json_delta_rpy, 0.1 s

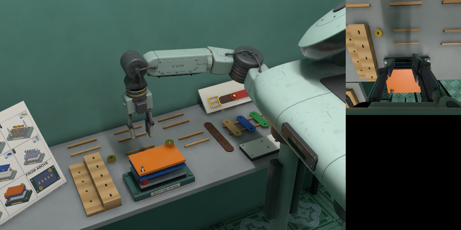R 588 380 924, -1 0 -100, 9 -100 0, 43. Base. Camera -557 571 1774, 80 -21 -57, -29 -96 -5

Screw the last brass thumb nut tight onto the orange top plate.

{"arm": {"position": {"x": 5.3, "y": 9.1, "z": -5.5}, "rotation": {"roll": 0.1, "pitch": 0.1, "yaw": 7.7}}}
